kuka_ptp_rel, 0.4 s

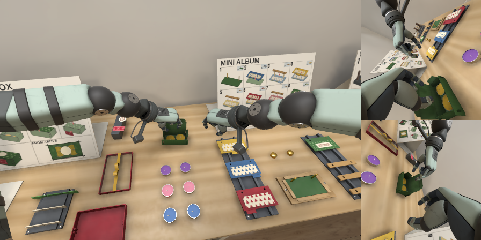R joints 149 39 37 125 21 0 -63, 479 -111 119, 23 -1 -97, 60 79 13, 22, tips 12 16 105, 13 64 106, 5 36 62, -8 34 55. L joints 125 35 56 109 21 -11 -86, 506 30 97, 24 -11 -96, -22 96 -16, 18, tips 13 -18 104, 13 -61 105, 5 -37 62, -8 -34 56. Torso joints 591. Base. Head 0 46. Camera 135 0 525, 69 0 -72, 0 -100 0

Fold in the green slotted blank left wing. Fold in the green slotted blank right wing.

R: PTP_REL {A1 -4.90, A2 -1.17, A3 2.52, A4 1.83, A5 0.24, A6 10.37, A7 26.00}
R: GRIP(37.5)
R: SET_thumb({thumb_x -0.1, thumb_y -6.0, thumb_z 0.0})
R: SET_index({index_x -1.0, index_y 5.9, index_z 0.1})
L: PTP_REL {A1 -2.19, A2 8.17, A3 2.02, A4 8.19, A5 2.46, A6 14.08, A7 25.34}
L: GRIP(37.2)
L: SET_thumb({thumb_x -0.1, thumb_y 8.6, thumb_z 0.1})
L: SET_index({index_x 0.0, index_y -8.1, index_z 0.1})
